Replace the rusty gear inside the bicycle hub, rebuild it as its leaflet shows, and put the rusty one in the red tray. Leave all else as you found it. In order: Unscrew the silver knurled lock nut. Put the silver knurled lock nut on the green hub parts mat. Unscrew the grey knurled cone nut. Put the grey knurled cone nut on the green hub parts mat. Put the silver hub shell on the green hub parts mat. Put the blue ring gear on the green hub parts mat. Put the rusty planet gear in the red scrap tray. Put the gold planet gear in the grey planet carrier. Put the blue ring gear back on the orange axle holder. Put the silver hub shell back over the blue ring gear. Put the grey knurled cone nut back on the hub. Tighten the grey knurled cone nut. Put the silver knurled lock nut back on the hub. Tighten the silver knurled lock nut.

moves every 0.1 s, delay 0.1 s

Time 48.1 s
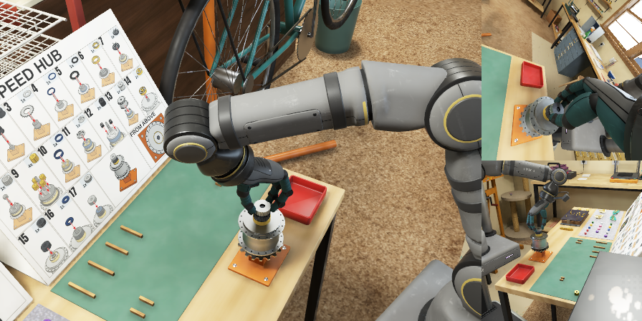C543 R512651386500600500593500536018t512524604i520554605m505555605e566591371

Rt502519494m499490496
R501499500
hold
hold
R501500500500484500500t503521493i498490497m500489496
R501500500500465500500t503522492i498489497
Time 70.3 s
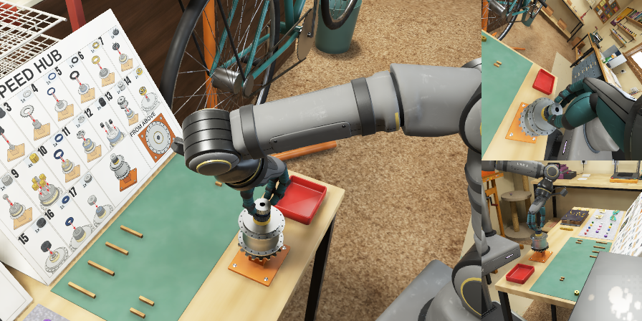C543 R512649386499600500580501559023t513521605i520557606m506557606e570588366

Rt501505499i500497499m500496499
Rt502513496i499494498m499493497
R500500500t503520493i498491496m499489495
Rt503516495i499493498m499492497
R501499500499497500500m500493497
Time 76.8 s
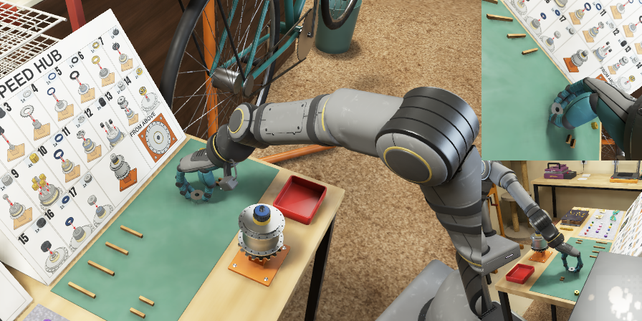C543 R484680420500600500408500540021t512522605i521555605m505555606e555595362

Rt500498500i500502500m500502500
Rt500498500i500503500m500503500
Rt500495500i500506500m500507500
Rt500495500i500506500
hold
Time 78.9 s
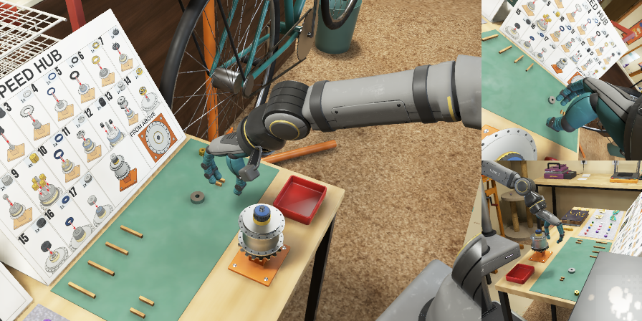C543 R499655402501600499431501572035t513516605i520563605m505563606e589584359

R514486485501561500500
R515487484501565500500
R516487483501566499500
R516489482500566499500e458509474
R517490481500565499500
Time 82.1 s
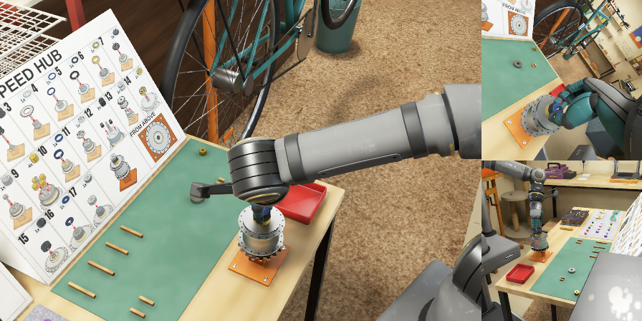C543 R512653386500600500503500600018t514523604i520554605m505553605e592584360

R500500501499423500500e565523562
R500499500500423501500
R500499500500423501500e547545570
R500499500500422501500
R500499501500422500500e514572584
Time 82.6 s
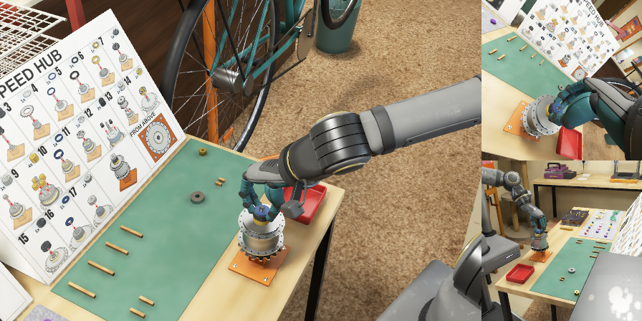C543 R512653386500600500413500549018t513524604i520554605m505554606e615597387

R500499501500422500500
R500500501500422500500
R500501501499422500500e461551546
R500500500500421500500e451528528
R500500500500421500500e443508514
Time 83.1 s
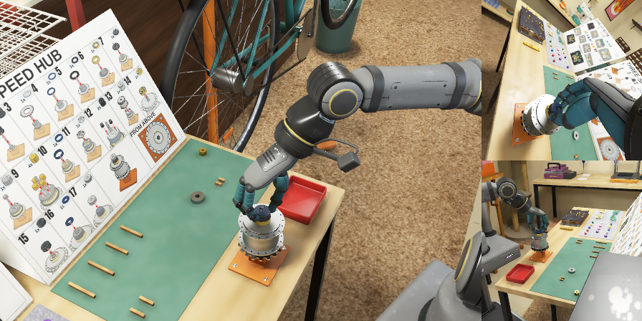C543 R512653386500600500417500445018t513524604i520554605m505554606e607622412

R500500500500421500500e436502507
R500499500499429500500e439496500
R500499500500440500500t503525490i498488496m500487494e447490493
R500499500500456501500t501513497i499494499m500494498
R501499500501472501500t499500500i500501500m499500500
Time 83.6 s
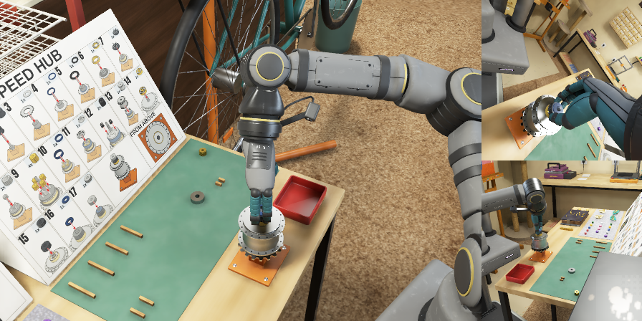C543 R512653386500600499495499400017t513524604i521554605m505554605e587622413

R501499501500487500500t500499500m499501500
R501500501501499500500t500499500i500502500m500502500
R500500501500512500500t500499500i500502500m500502500
R500500501501525500500t500497500i500503500m500503500
R501499501500542500500t499496500i500505500m500505500
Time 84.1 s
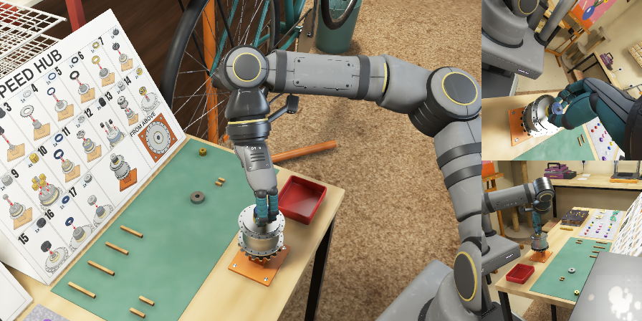C543 R512653386500600500513500401023t513521605i521556605m505556606e584620412

R501499500500558500500t499497500i499503500
R501499500500570500500t500499500
R501499500500576500500
R500499500500578501500
R500499501500578501500e548447430
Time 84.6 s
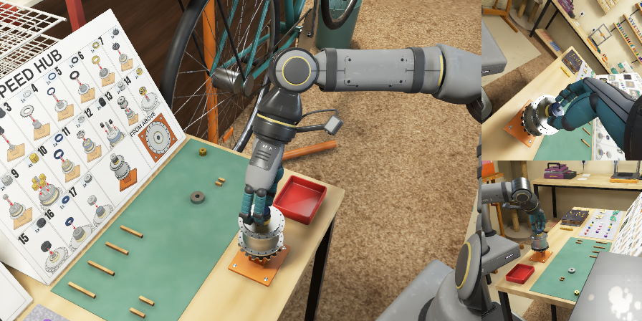C543 R512653386501600501434501425030t513518605i520560605m505561606e608607402

R500500501500578501500
R500501501499578501500
R500503500499578501500e496459404
R499504499499578501500
R499504500500578500500
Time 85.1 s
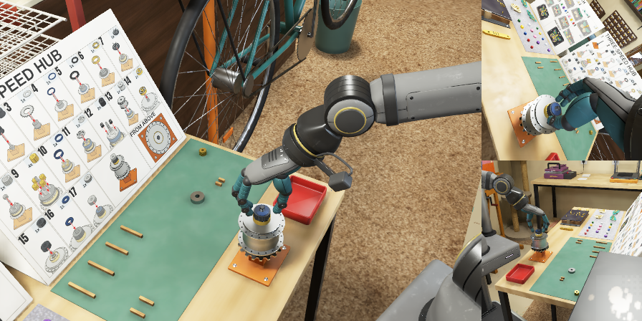C543 R513652386501600500401500515030t513518605i520560605m505561606e614590372

R499502501500578500500
R499501501500578501500
R499499501501578501500
R499498501501579501500
R499498501501579500500
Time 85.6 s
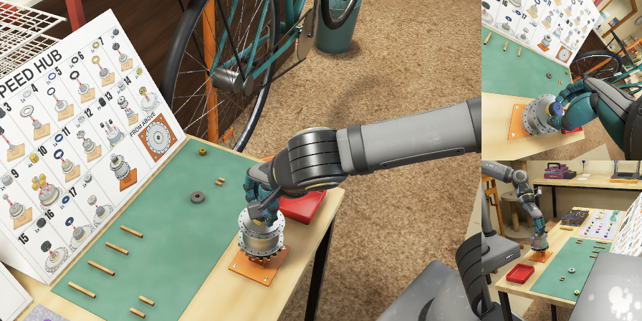C543 R513654386500600499468501595030t513518605i520560605m505561606e598584354

R500498501501579500500
R500499500501578499500t500502500i500499500m501498500
R501499500500573499500t500506500i500495500m501494500e442516504
R500499500500566499500t500506500
R500498500500549499500t500506500i500495500m500494500
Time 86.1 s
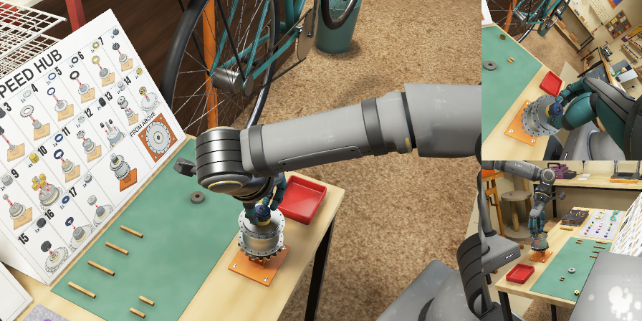C543 R512654386500600500576500565024t513521605i520558605m506558606e568588356

Rt500500499i500495500m500493500
R501499501500512500500t501507498i500496499m499496498
Rt502517494i499492497m499491495
R500499500t504527490i498488495m499488493
Rt504528489m499488494
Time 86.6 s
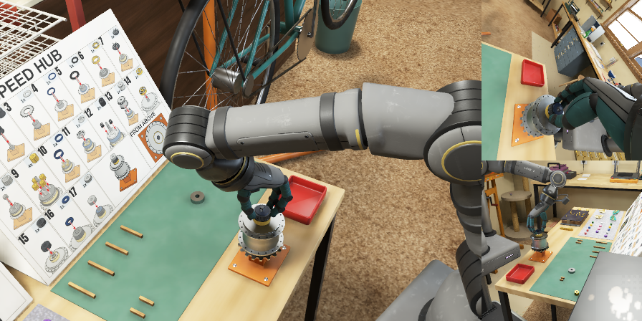C543 R512654386500600500594500535019t512523604i520554605m505554605e563590357

Ri498488496
Rm500488495
Rt503526490
R501499501500489500500t503524491
R501499501500473500500
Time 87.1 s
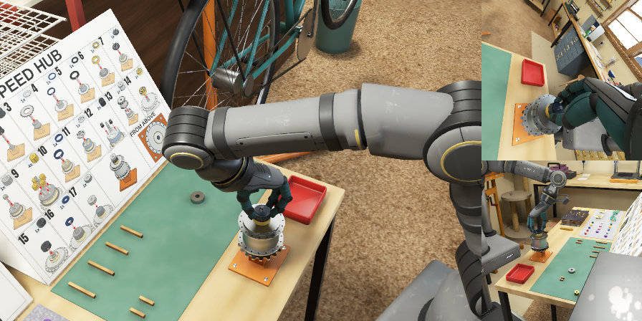C543 R512654386500600500593500536018t513524604i520554605m506554605e563590357

R501499501500452500500t503522492i498489496m499489495
R501498501500437500500t502522492
R500498501500428500500
R500498501500424500500i498490497m500490496
R500498501500422500500
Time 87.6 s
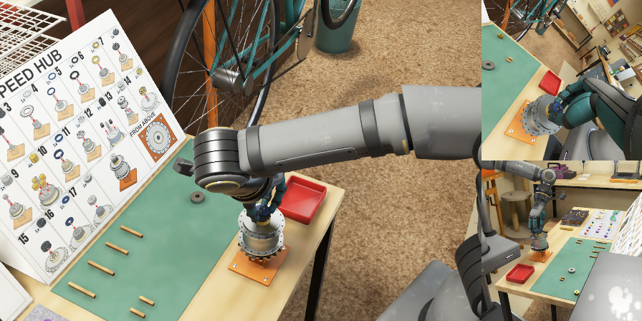C543 R512654386500600500546500589018t514524604i520554605m505554605e581584354

R500498501500422500500
R500499501500422500500t501521493
R500499501500422500500
R500499501500423501500e551510521
R500498501500424501500
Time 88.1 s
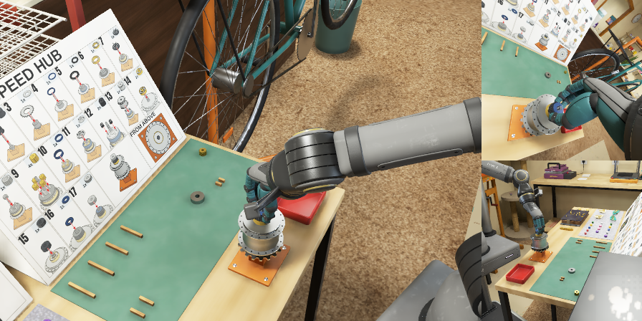C543 R512653386501600500441501581018t514524604i520555605m505554605e606585356

R500498501500425501500
R500497501500424501500e520526577
R500498501499423501500
R499499501499422500500e491547597
R499499500499422500500t500520493i498488496
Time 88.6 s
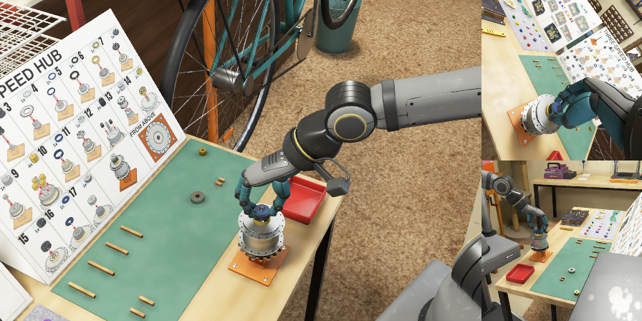C543 R513653386500600501401500487018t514524604i520555605m505555606e614596385

R499499500500421500500
R500499500500421500500
R500499500500421500500
R500499500500428500500
R500499500500438500500
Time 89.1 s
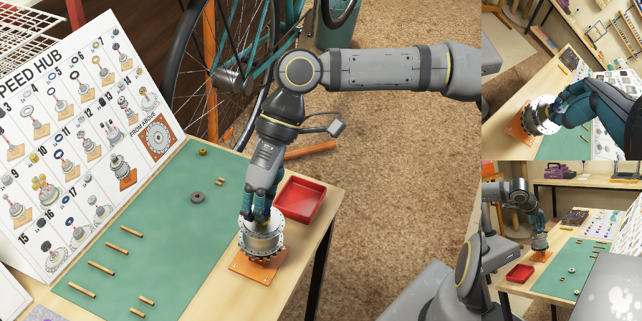C543 R512653386500600500467500406018t513524604i520555605m505554606e593614409

R500499500500455500500t500511497i499494498m500495498
R501498500501471500500t500501500i500501500m500500501
R501498500t500499500m500501500
R501498500501497500500t500499500i500502500m500502500
R501499500501510500500t500499499i500502500m500503499e508500502
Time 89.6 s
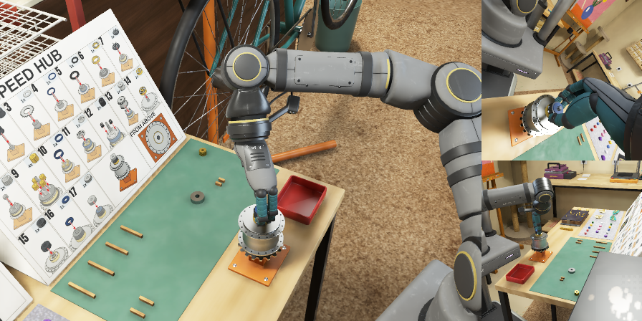C543 R512653386500600499519500402021t513522605i520556605m505555606e582618411

R500499500500523500500t500498500i500503500m500503500
R500499501500540500500t499496500i500504500m500505500
R501498501500557500500i500502500m500503500
R501498501500569500500t500498500
R501499500500576500500
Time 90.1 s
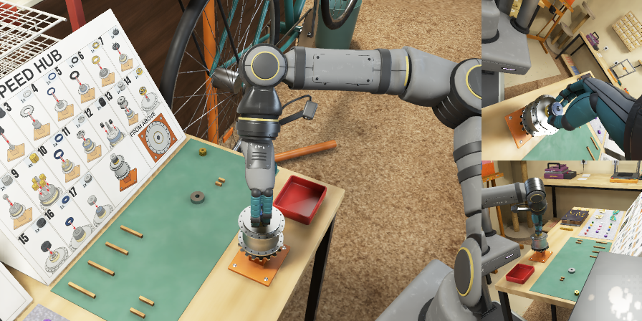C543 R512653386500600500473500404030t513518605i520560605m505560606e597613408

R500499500500578500500
R500499500500579501500
R500499501500578501500e532450414
R500501501500578501500
R500503500499577501500
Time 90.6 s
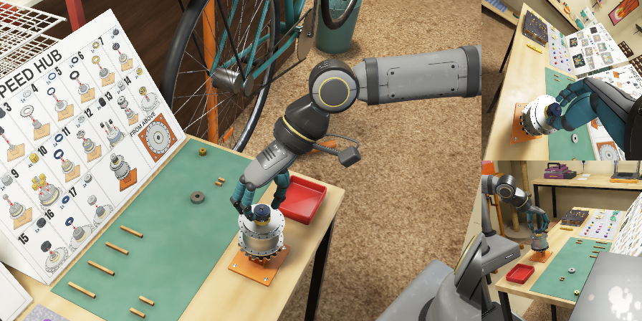C543 R512652386500600501402501480030t513518605i520560605m505560605e615593379

R500504500499578500500t500501500e483473419
R500504500499578500500
R499502501500578501500
R498500501501578501500
R499499501501578501500
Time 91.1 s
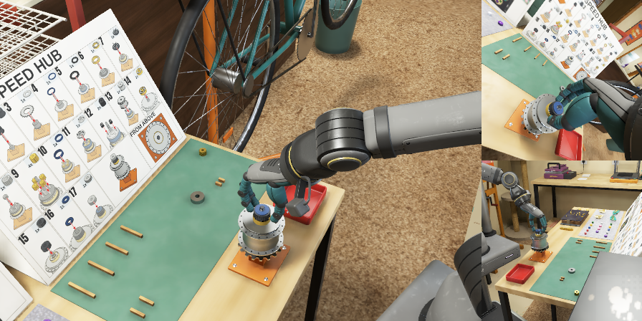C543 R513653386501600499437501578029t513519605i520560605m505560605e603584354

R499498501501579501500
R500498501501579500500
R500498501501579500500
R500499500501578499500
R500499500501574499500t500505500i500495500m500495500
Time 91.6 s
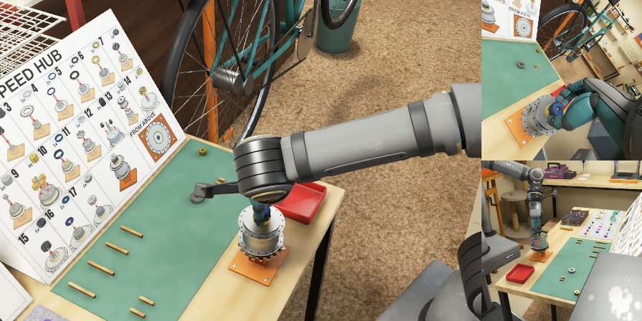C543 R512653386499600499541501591029t513519605i520560605m505560605e577585355

R500499500500567499500
R500498500500551499500t500505500m500495500
R501498501500531500500t500502500i501500500m500494500
Ri500499500m500499500
Rt501509498i499495499m500496498
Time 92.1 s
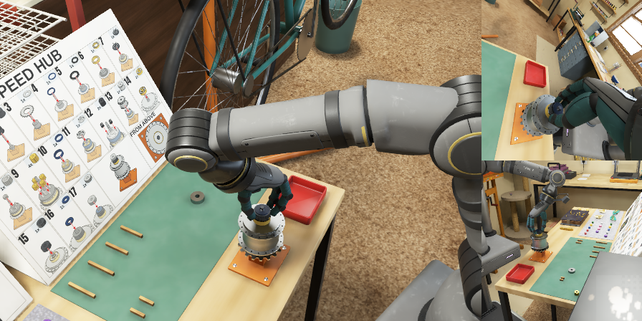C543 R512653386500600500592500539022t512522605i520557605m505556606e564590359

Rt502518494i499491498m500493496
Rt503520493i499491497m500491496
R500499501t503520493i499491497m500491496
Ri499490497
R500499502500491500500t504521493i498490497m499490496
R500499502500474500500t504522493i498489497m499489496
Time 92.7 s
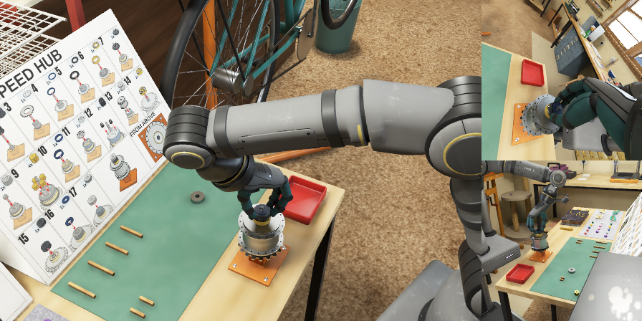C543 R512653386500600500593500537019t512524604i520555605m506555605e564590359

R500499502500455500500
R500499501500438500500m500490496
R500499501500428500500
R500499501500424500500
R500499501500422500500
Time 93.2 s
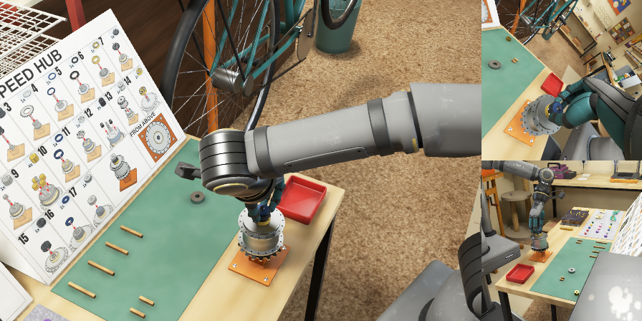C543 R512653386500600500547500588018t513524605i520555605m505554605e575586356

R500499501500422500500e569497496
R500499501500422500500
R500499501500422500500
R499499500500423500500
R499499500500424501500e539511532
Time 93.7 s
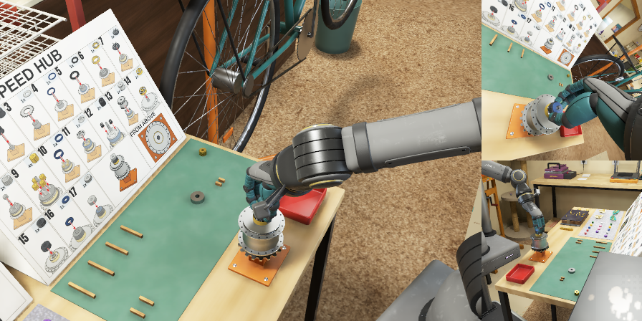C543 R513653386501600499435501576018t514524605i520556606m505554605e606585355

R499498500500424501500t500521492
R499498501500424501500e520521573
R499498501500423501500
R499499500500422501500e493539593
R500499500500421500500
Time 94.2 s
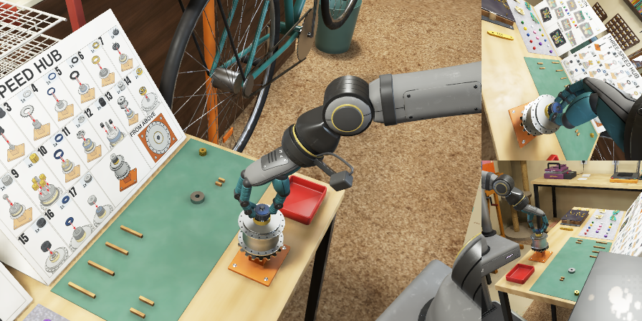C543 R512653386500600500402500479018t513524605i520556606m505554605e614594382

R500500500500421500500
R500500500500421500500
R500500499500422500500
R500499499500427500500
R500499499501437499500
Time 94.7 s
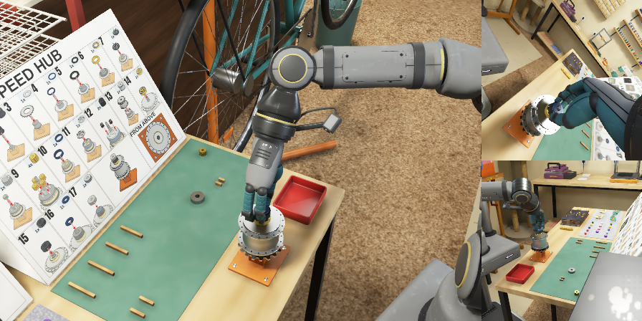C543 R512653386499600499474499403018t512524604i520555605m505554605e594611407

R501499500501452499500t501512496i499494498m500494498
R501499500501469500500t500501500i500499500m500499500
Rt500499500i500501500m500501500
R501499501501497500500i500502500m500502500
R501499501501508500500t500499500i500503500m500503500
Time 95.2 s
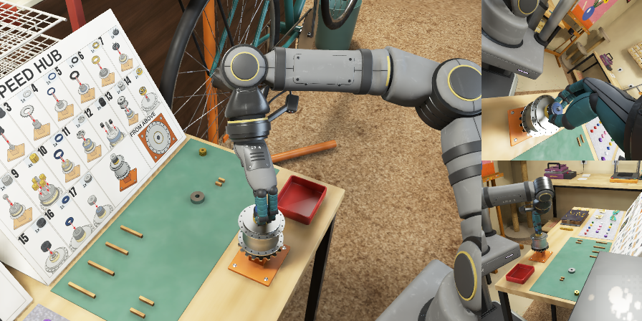C543 R512653386500600500519500402022t512521605i520556606m505555605e582616409

R501499501500522500500t500498500i500503500m500503500
R501499500500538500500t500496500i500504500m500505500e536490497
R501499500500556500500t500497500i500502500m500503500
R500499500500568500500
R500498501500575500500
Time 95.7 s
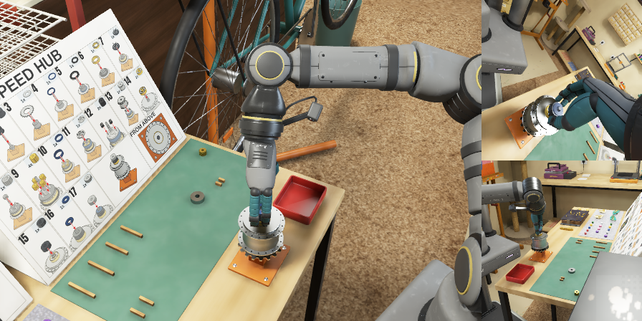C543 R512653386500600501465501406030t512518605i520560606m505560605e596610406

R500499501500578501500
R500499501500578501500
R500500500500578501500t500501500e532455416
R500501500499578501500
R500502500499577501500
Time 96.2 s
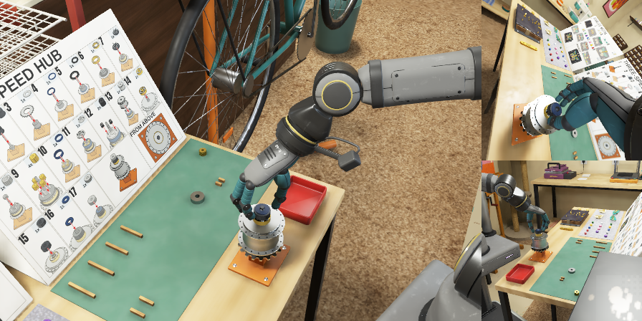C543 R512652386500600501401500489029t512518605i520560606m505560605e614592377

R500503500499576500500
R500504500499575500500e475484440
R499503501500576500500e465488461
R499501501501577501500
R499498502501579501500
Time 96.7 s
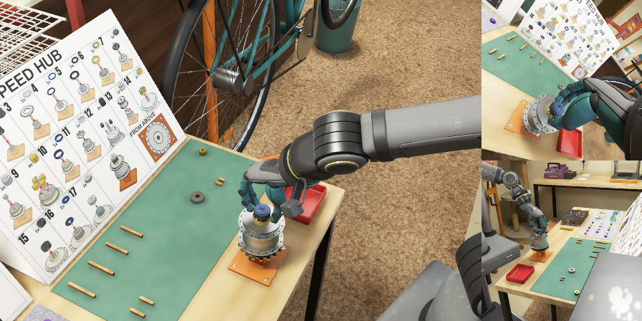C543 R513653386501600499442502582029t512519605i520560606m505560605e604584353

R499498501501579501500
R499498501501579501500
R499499500501578500500
R500498500501578499500
R500499500500576499500t500505500i500495500m500495500
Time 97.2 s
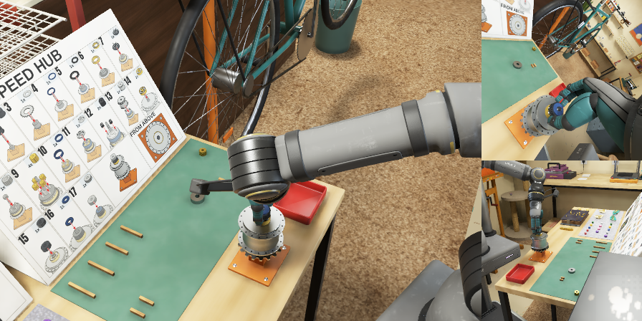C543 R512653386499600500547501588029t512519605i520560606m505560605e578585355

R501499500500569499500t500506500i500494500
R500499500500555499500i500494500m500495500
R501498501500534499500t501500500i500494500m500494500
Rt502504499i500498499m500498499
R500499501500505500500t503513496i499494498m500494497
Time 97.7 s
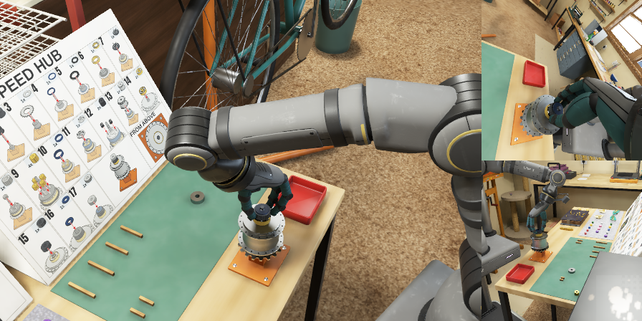C543 R512653386500600500593500537021t512521605i521555606m505555606e564590360

Rt503522493i498492497m500492496
Rt503522493i498491497m500491496
R501499501500499500500t502515495i499493498m500493497
R501499501500486500500t502515496
R501499501500469500500
R501499501499449500500
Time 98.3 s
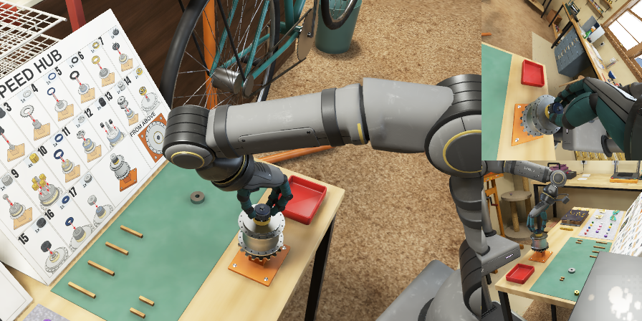C543 R512653386500600500591500542019t513523604i521555605m506555605e566589359

R501499501499435500500
R500498501500427500500
R500498501500423500500t501518494i498492497m499492497
R500498501500422500500t501520493i498491497
R501499501500422500500t502522492i498490497m499490496
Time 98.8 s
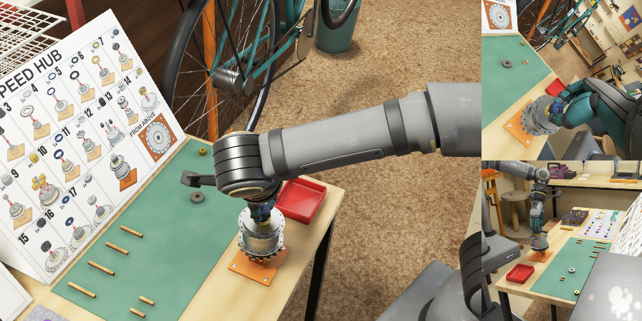C543 R512653386500600499521501598019t512523604i520554605m505555605e587584354

R501499501500422501500e565503498
R501499501500422501500
R500498501500423501500
R500498501500425501500
R500498501500425501500t501520493i498488496e525514555
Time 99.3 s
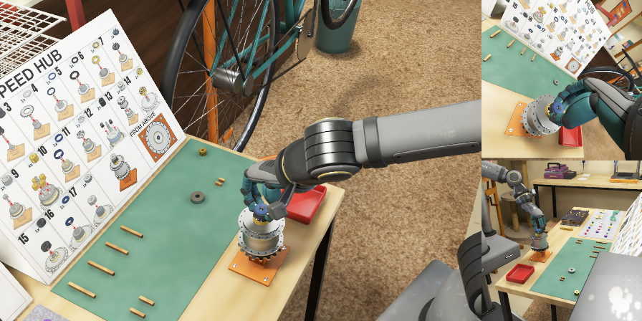C543 R513653386501600500422501563018t513525604i520555605m504555605e609586356

R500498501499424501500
R499498501499423501500e502527586
R499498501499422500500
R499499501500421500500e472540585
R499499501500421500500
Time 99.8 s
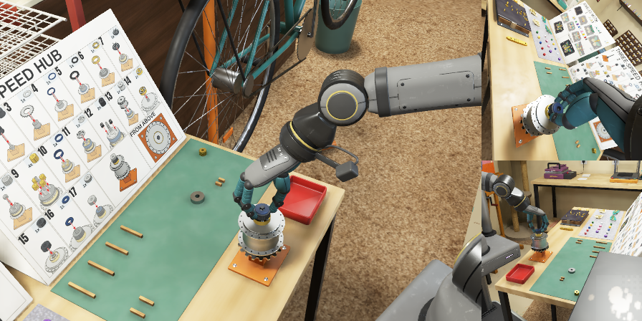C543 R513652386500600500407500462018t512524604i520555605m504555605e611596388

R500499500500421500500
R500499500500422500500
R500499500500430500500
R500499500500441500500t501519494i499491497m500491496
R500499500500458500500t500509498i499496499m500496499
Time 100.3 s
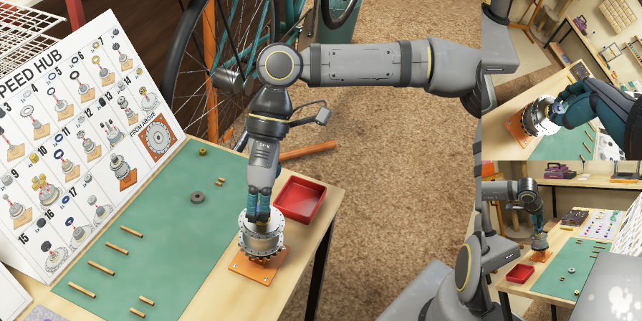C543 R512653386500600499489499401018t512524604i520554605m504555605e588611407

R500498500501474500500t500499500i500501500m500501500
R500498500501489500500
R500498500501499500500t500499500i500502500m500502500
R501499501501513500500t500499500i500502500m500503500
R501499501501526500500t500497500i500504500m500504500
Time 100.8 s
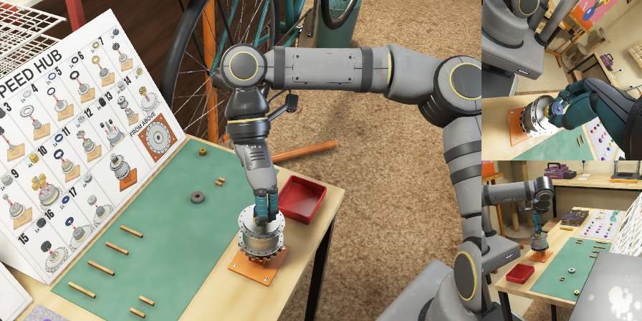C543 R512653386500600499518500402023t513521605i520556605m504556605e583613408

R501499500501544500500
R501498500500560500500i500502500
R500498500500571500500
R501499501499576500500m501500500
R500500501499578501500
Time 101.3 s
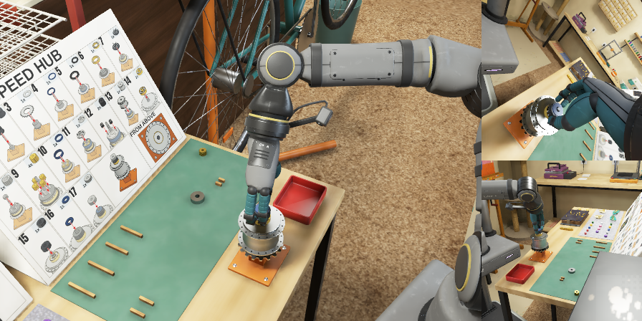C543 R512652386500600501449501414029t512518605i520560605m504560605e603602399

R500500501499578501500m501500500e541460424
R500500501500578501500
R500501500500578500500
R500503500500577500500e496476417
R500504500499576500500
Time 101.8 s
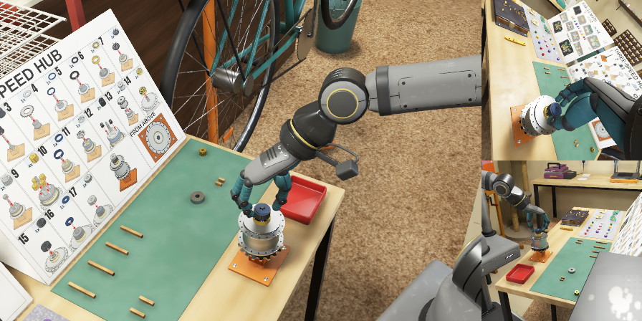C543 R513651386500600501400500506029t512518605i520560605m506560605e613588365

R499503501499575501500
R499501501500576501500
R499499501501578501500
R499498501501579500500
R499498501501579501500
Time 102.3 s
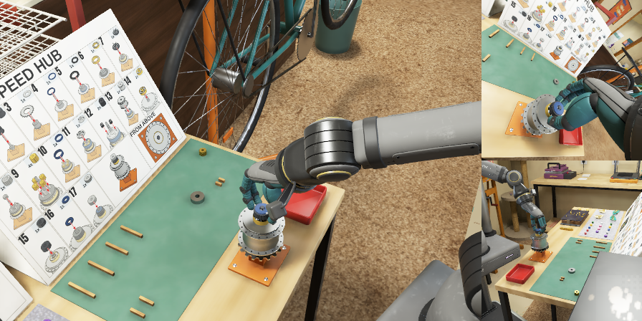C543 R513653386501600499457501590029t512518605i520560605m506560605e598584351

R499498501501579500500
R500498501501578500500
R500499500501578499500t500501500i500499500
R501499500500574499500t500506500i500495500m500495500
R501499500500567499500
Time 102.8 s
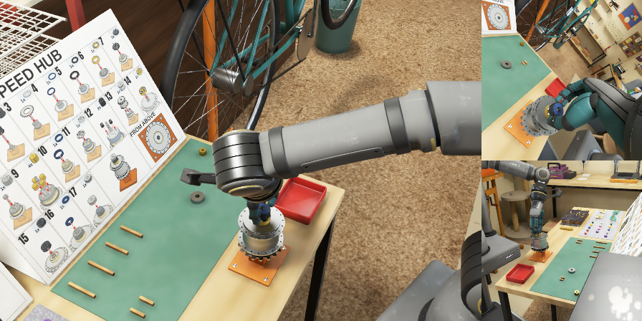C543 R512653386499600500561501579028t512519605i520559605m506560605e572587358

R501498500500549499500t500506500i500495500m500495500e468513508
R500498501500529499500t501500500i500495500
R500499500t502506498i499498499m500498499
Rt503514496i499494498m499494498
Rt503520493i498492497m499491496
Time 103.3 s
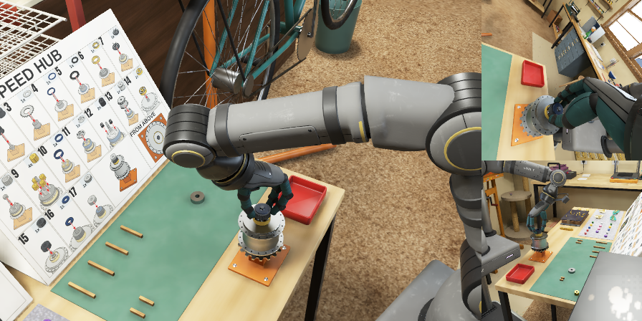C543 R512653386500600500594500535021t512522605i520555605m506556605e564590360

Rt502516495i499493498m500493497
Ri499492498
hold
R501499501500496500500t501516495m500493497
R501499501500481500500i498491497m499492497
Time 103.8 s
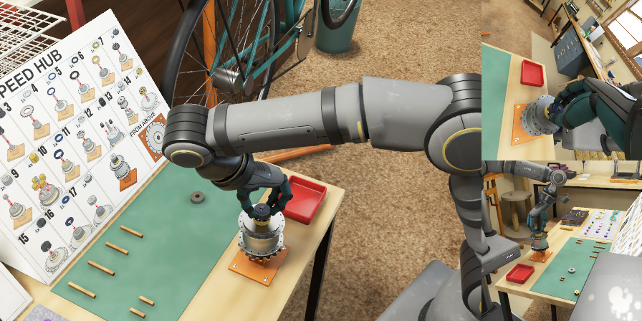C543 R512653386500600500593500536018t513524604i521555605m506555605e564590360

R501499501500463500500t501517495
R501498501500444501500
R501498501500432500500t501518494
R501498501500425500500t501520493i498490497m500492497
R500499501500423500500t502521493m500491497
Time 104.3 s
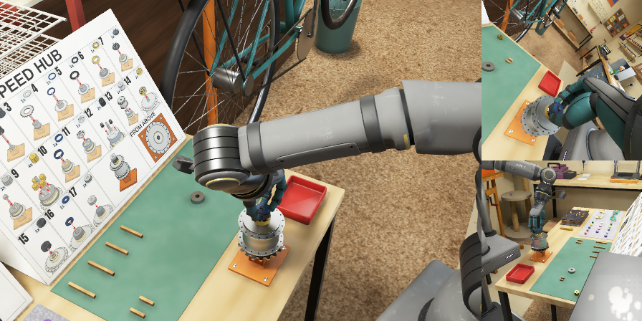C543 R512653386500600500546500589018t513524604i520554605m505554605e578585356

R501499501500422500500
R501499501500422500500t501521493
R501499501500422500500m500491496
R500499501500422500500
R500498501500424501500e542508521
